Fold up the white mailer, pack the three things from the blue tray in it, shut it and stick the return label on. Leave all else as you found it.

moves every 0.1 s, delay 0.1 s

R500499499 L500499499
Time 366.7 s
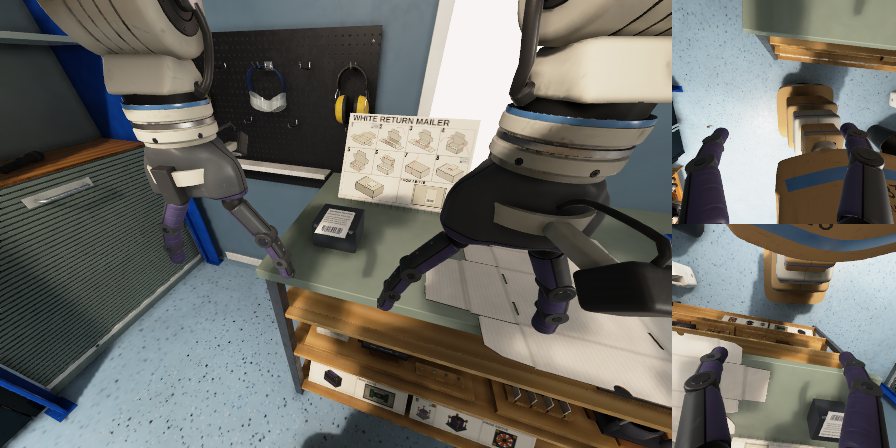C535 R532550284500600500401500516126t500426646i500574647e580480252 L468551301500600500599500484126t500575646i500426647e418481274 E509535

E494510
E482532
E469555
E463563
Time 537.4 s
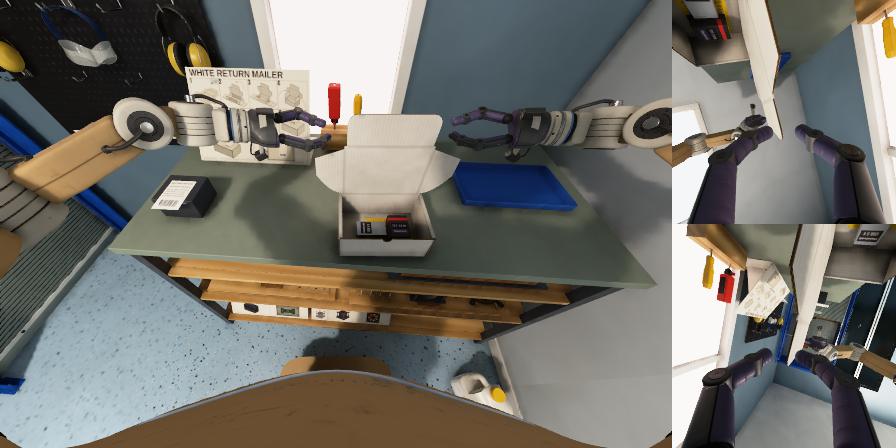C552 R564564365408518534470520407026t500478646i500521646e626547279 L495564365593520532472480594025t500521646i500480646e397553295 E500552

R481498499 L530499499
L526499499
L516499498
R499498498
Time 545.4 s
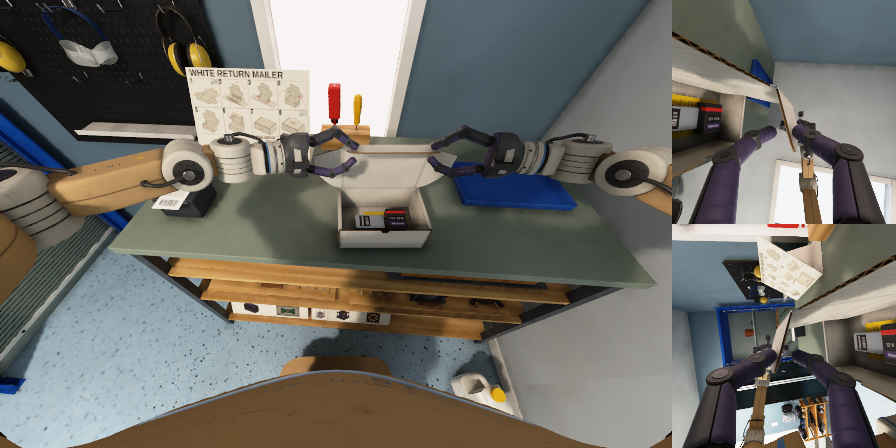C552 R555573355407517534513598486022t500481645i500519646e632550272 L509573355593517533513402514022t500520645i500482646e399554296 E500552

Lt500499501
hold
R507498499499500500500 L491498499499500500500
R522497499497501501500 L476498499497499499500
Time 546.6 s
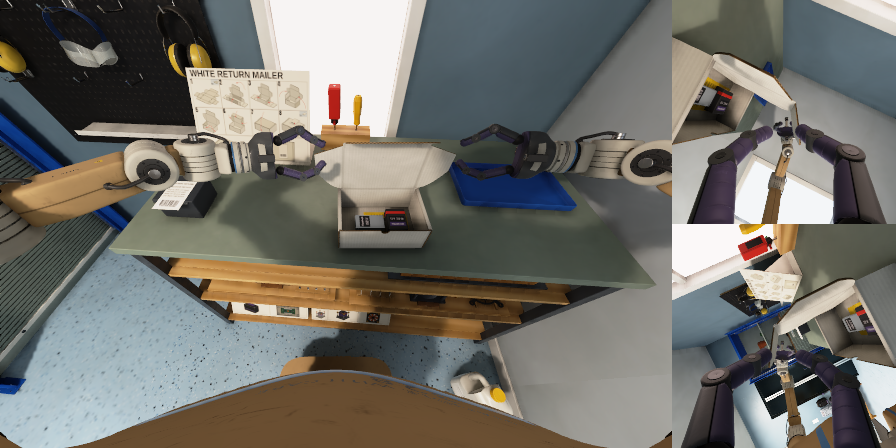C552 R573575358408519534499587450027t500478646i500521647e631549272 L491575359592519535499413550026t500521646i500479647e390554290 E500552

R507503505484503505500 L491504504484496495500
R507503505484503505500 L491503504484496495500
R506503504484504505500 L491503504484496495500
R507503504483504505500 L490503504484496495500
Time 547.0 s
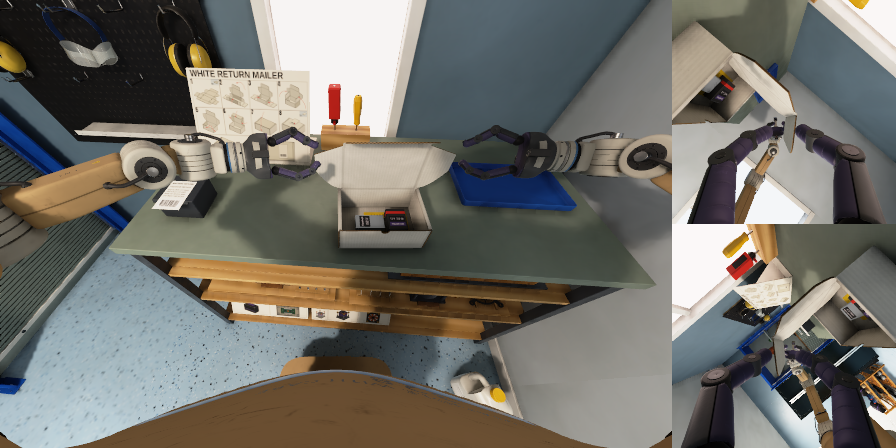C552 R577577361408520534489571431027t500478646i500521647e629549276 L487577361591520535489429569026t500521646i500479647e389556290 E500552

R506503504484503504500 L491504504484497495500
R506503505484503504500 L491504504484497494500
R506503505484504505500 L491503504484496495500
R507504504484504505500 L491503504484496495500
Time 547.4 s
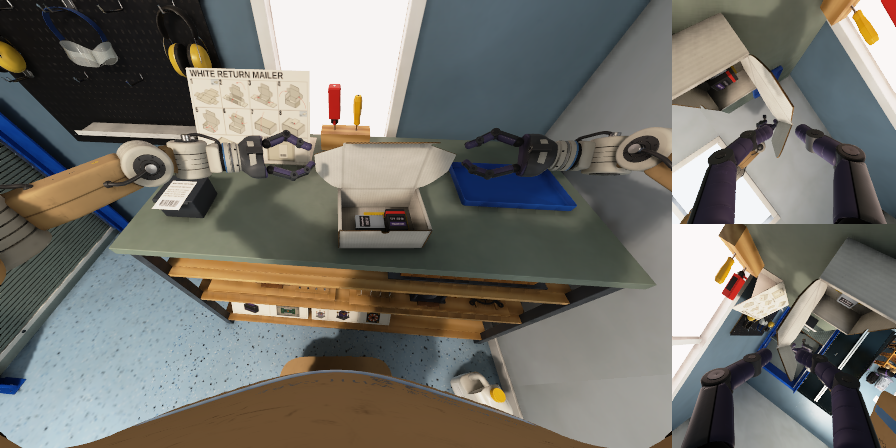C552 R580580364408522534481551416027t500478646i500521647e626548280 L484580363591521535480449584026t500521646i500479647e389557289 E500552

R507503504484503505500 L491504504484496495500
R506503504484503505500 L491504504484496495500
R506503504484504505500 L491503504484496495500
R506503504484504505500 L491503504484496495500
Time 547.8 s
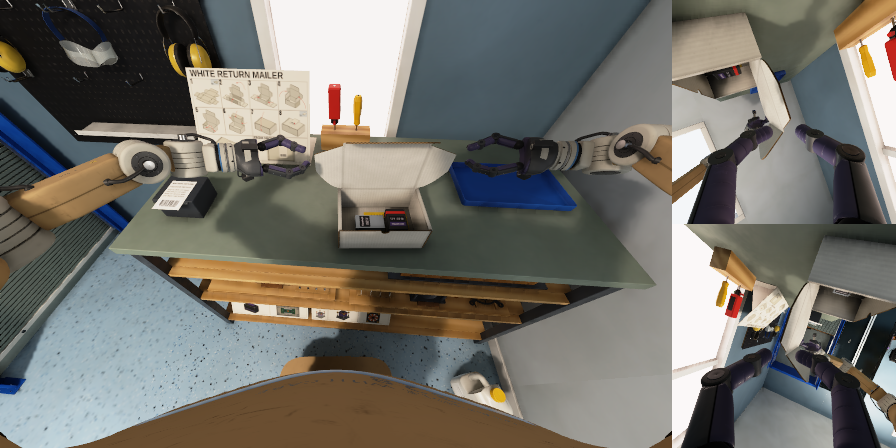C552 R584582366408523533473527408027t500478646i500521647e620547286 L480582366591523535471473592026t500521646i500479647e390558289 E500552

R506502504484503504500 L491503503484497495500
R506502504485503504500 L491503504485497495500
R503502501489503503500 L493502503489497496500
R500501498495501502500 L497501500494498498500
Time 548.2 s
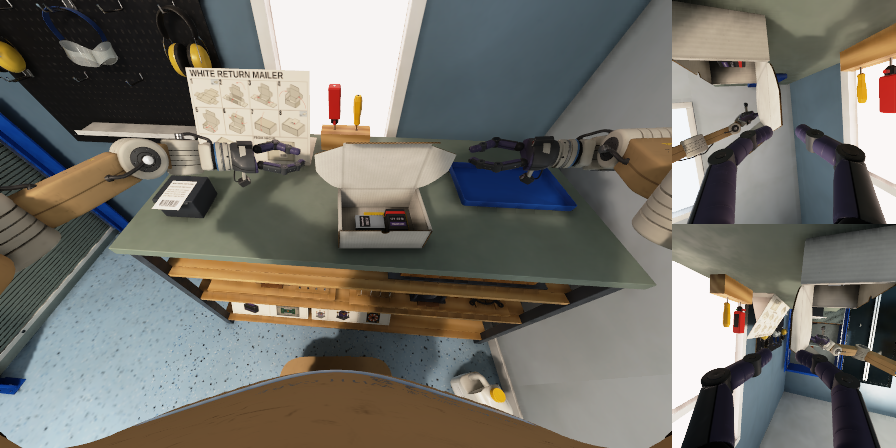C552 R587584369409524532467503406027t500478646i500521647e610549293 L477584368591524534466497594026t500521646i500479647e391559290 E500552

R499499496499500501500
hold
L499498499
R492498498500501500500 L505498500
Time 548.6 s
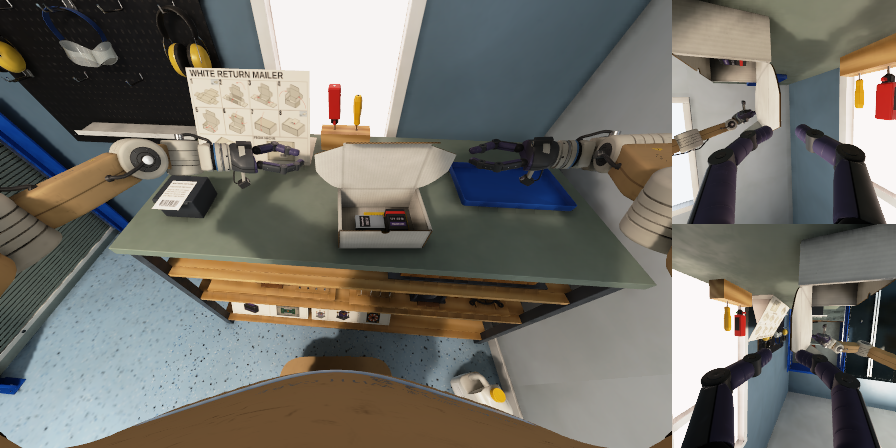C552 R588584369408524532467500406027t500478646i500521647e608551294 L476584368591524534465500593026t500521646i500479647e391559290 E500552

R482498499500502500500e510490496 L516498500
R475497499e515491492 L523498501500499500500
R473497498500501500500e511497493 L526498501500498500500
R473498498500502500500e506502496 L526499501501498500500
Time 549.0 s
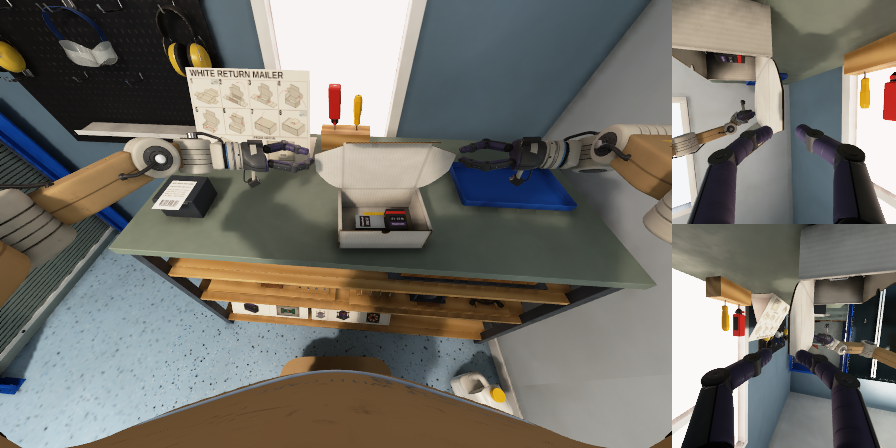C552 R580584370409524534465500406027t500478646i500521647e612548292 L484584369591524535464501593026t500521646i500479647e394560292 E500552

R474498498500502499500 L525499501501498500500
R481497498 L517499500
R491498498 L507498499
hold
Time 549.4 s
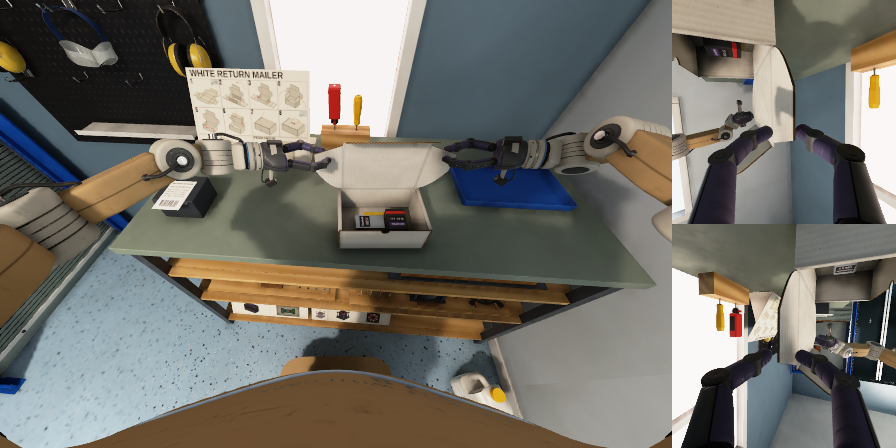C552 R571584371410524536463500407027t500478646i500521647e615550289 L493584370590524537462500593026t500521646i500479647e400561294 E500552

hold
R498498497
hold
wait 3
R497497496
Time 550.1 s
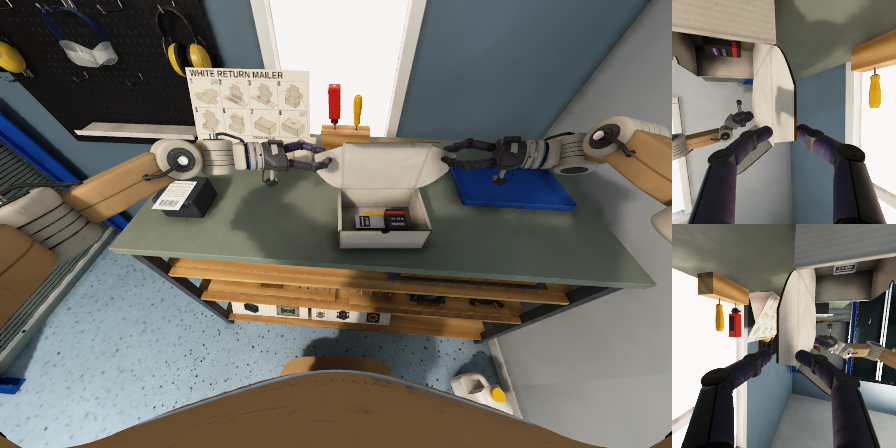C552 R571584371410524536463500407027t500478646i500521647e615550289 L493584370590524537462500592026t500521646i500479647e400561294 E500552

hold
hold
hold
Rt500504500i500495500 Lt500495500i500505500
hold
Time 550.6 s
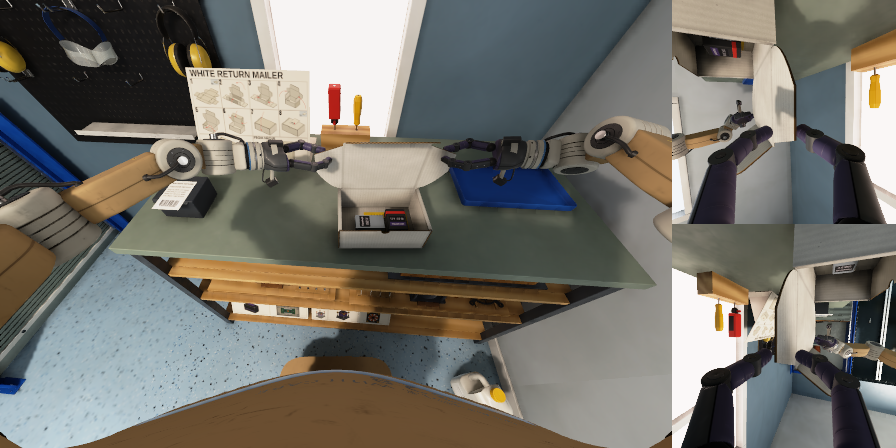C552 R571584370410524536463500407027t500478646i500521647e616550289 L493584370590524537462500592026t500521646i500479647e400561294 E500552

Rt500504501i500494500 Lt500495500i500505500
Rt500504501i500494500 Lt500495500i500505500
Rt500505500i500494500 Lt500495500i500505500
Rt500506500i500494500 Lt500495500i500505500
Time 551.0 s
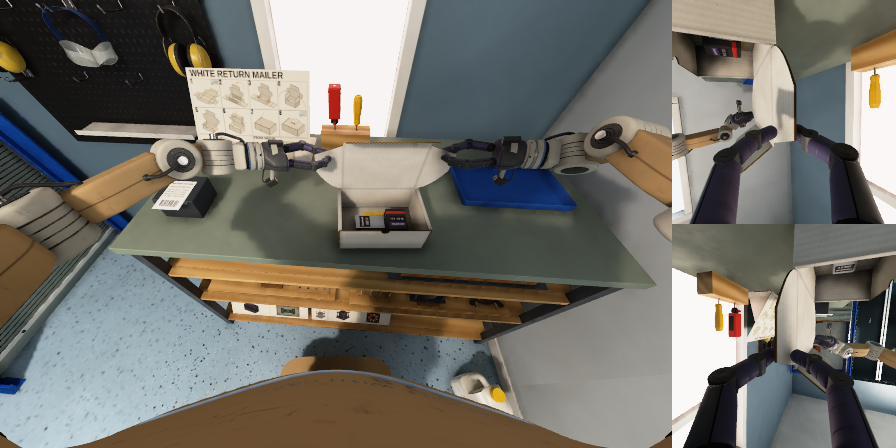C552 R571584370410524536463500407014t500483647i500514647e616550289 L493584370590524537462500592013t500514646i500485647e400561294 E500552

Rt500506500i500494500 Lt500495500i500505500
Rt500505500i500494500 Lt500495500i500505500
Rt500506500i500494500 Lt500495500i500506500
Ri500498499 Lt500499500i500506500
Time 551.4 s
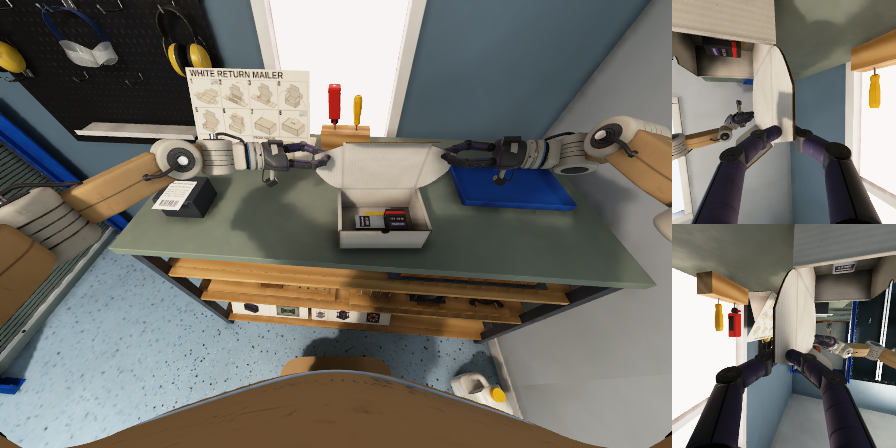C552 R571584370410524536463500407003t500490647i500509648e616550289 L493584370590524537462500592002t500509647i500490647e400561294 E500552

Rt500511495i500484492 Lt500490495i500515493
Rt500520488i500470481 Lt500480489i500528483
Rt500526483i500461472 Lt500472482i500537473
Li500535474
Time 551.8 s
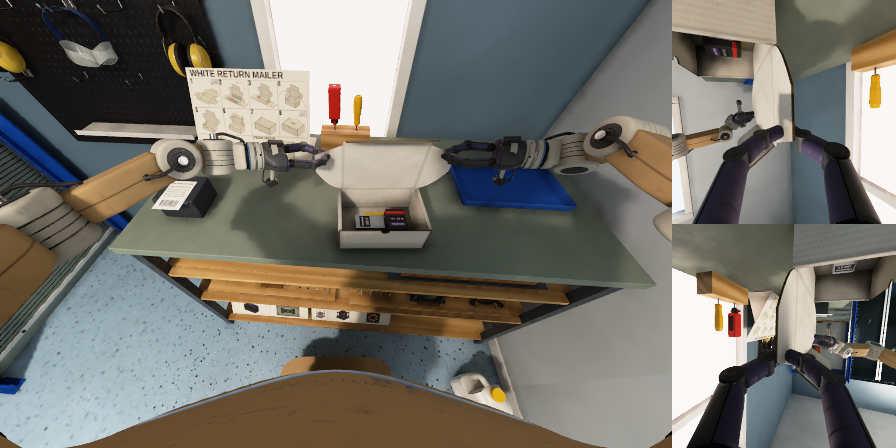C552 R571584370410524535463500407000t500493646i500507647e616550289 L493584370590524537462500593000t500508646i500493646e400561294 E500552

R496500495500502501500i500462473 L499499496500498500500t500473483i500536474
R494500491500505501500 L499499492500494500500
R493501485499508500500i500462474 L501500486500491500500
R492501480500511499500e520541461 L504500481500488500500e489511489
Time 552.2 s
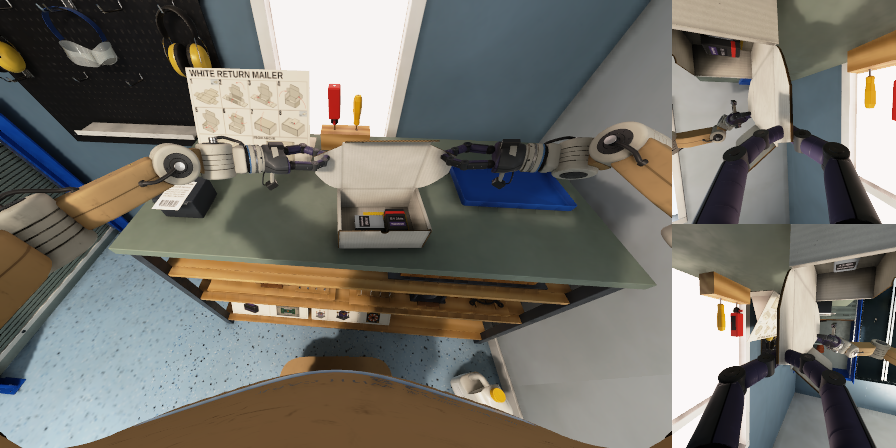C552 R570584368411523540459499409000t500493645i500507646e619554285 L493584368587524542457500590000t500507645i500494646e398563293 E500552

R489501478500514499500e516542457 L508500478500486500500
R486501477500515500500e512535457 L514501477500486500500
R480500479501514500500 L519500479500486499500
R476500483501514500500 L524500483500486499500
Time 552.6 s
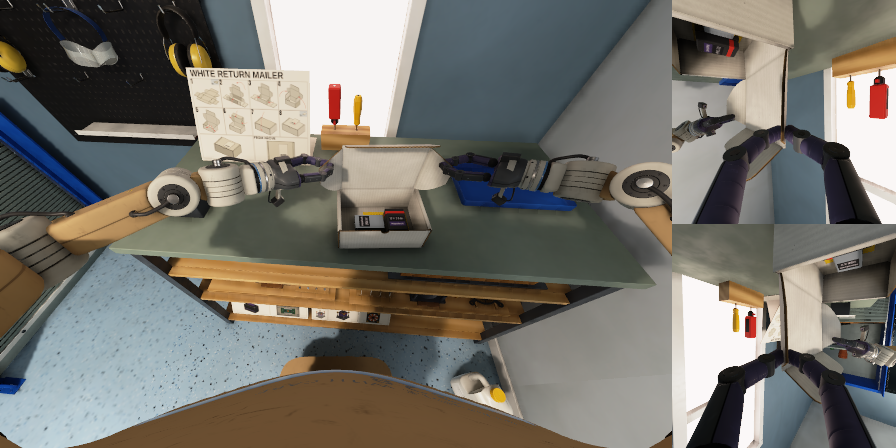C552 R566585361422525558441500420000t500494644i500507646e628570266 L496585360576525560439499579000t500506645i500494646e394568288 E500552

R475502483499513500500 L525503484499488500500t500476486
R476507480498510499500t500521487i500461471 L524507480498490502500
R481511478497505498500 L519512478497494503500t500478488i500539472
R487514478497500498500 L513515477497500503500t500477487i500540471
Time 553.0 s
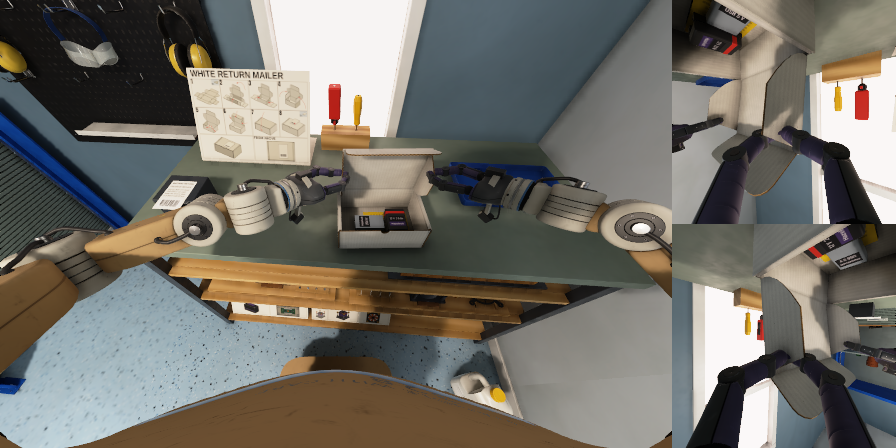C552 R559587354435527571426501432000t500495643i500509648e629577256 L504587354563527573425500566000t500504643i500490649e402576289 E500552

R490513482497497498500 L510514482497504503500
L509508489
R491503495
L509503496499504500500
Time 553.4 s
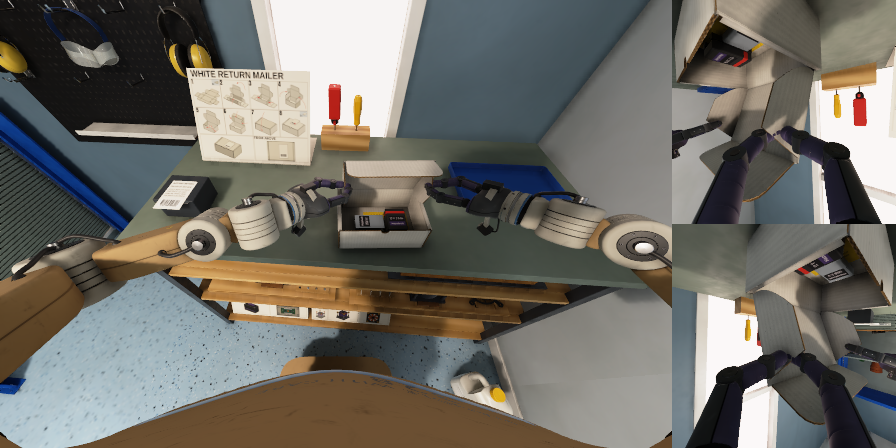C552 R558590350437530572425501434000t500496642i500510649e630577252 L504590350561530573424499565000t500504643i500490649e404579287 E500552

hold
hold
hold
R492510491497495498500 L508511490497506502500
R493520485495493497500 L508521484495507504500
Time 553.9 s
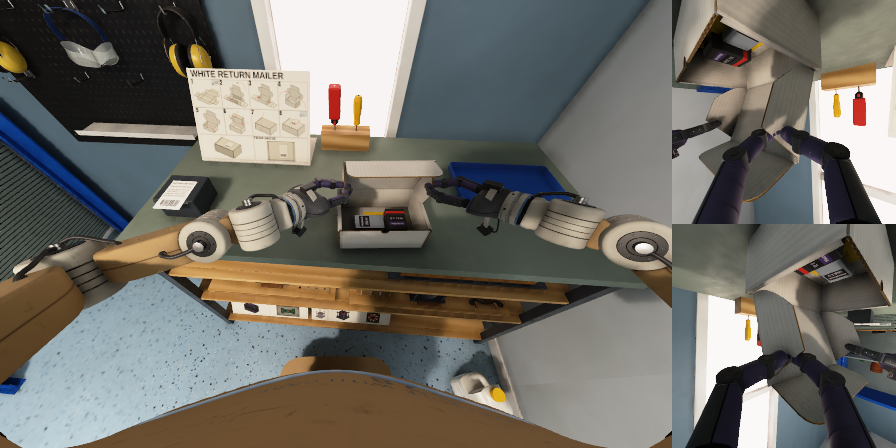C552 R558590350437530572425501434000t500496642i500510649e630577252 L504590350561530573423499564000t500504643i500490649e404579287 E500552

R493528482494492495500 L507529482494508505500
R493532484493492494500 L507533483494509505500
R493530487493492495500 L507531486494509505500
R493523490495492496500 L507524490495508504500
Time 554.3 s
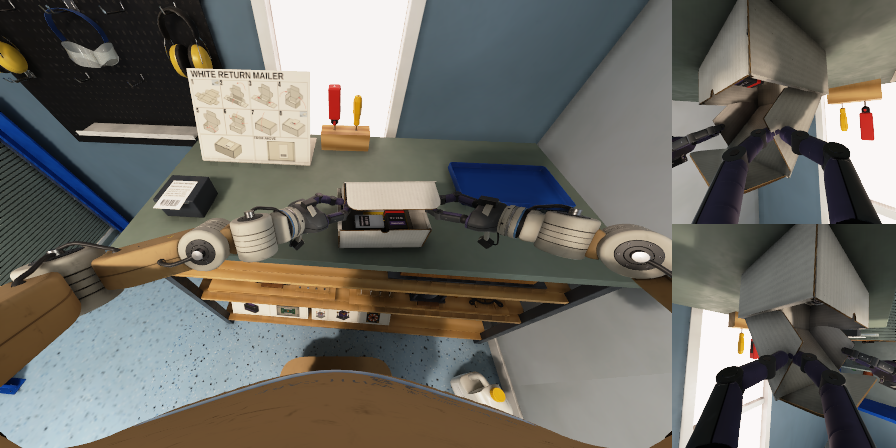C552 R559601344436539566429501430000t500497641i500511649e631577250 L504601344563538568427499568000t500503642i500488649e402581285 E500552

R492513493 L506514493496507503500
R492505495 L506506495
hold
hold
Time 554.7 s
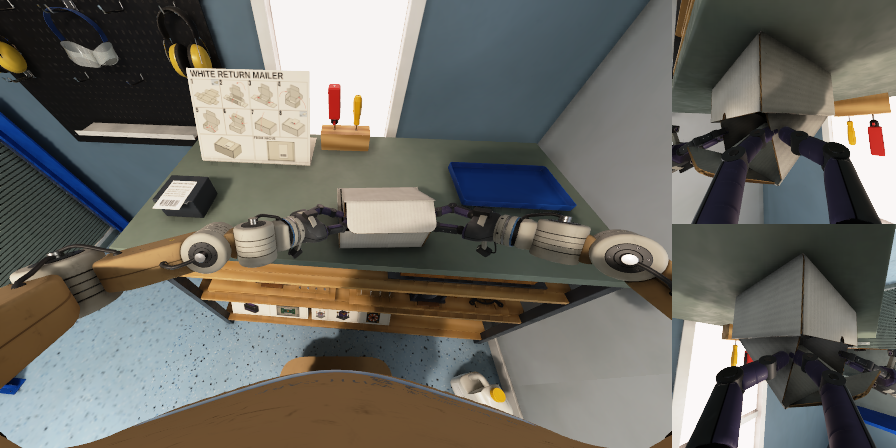C552 R559607342435543562431501427000t500498640i500512650e631577249 L504607341564543564429499571000t500502641i500487650e402581285 E500552

hold
Rt500518492i500457472 Lt500480490i500543472
Rt500510497i500467479 Lt500489495i500533480
Rt500494503i500489491 Lt500506502i500511491
Rt500482506i500506496 Lt500518504i500494496
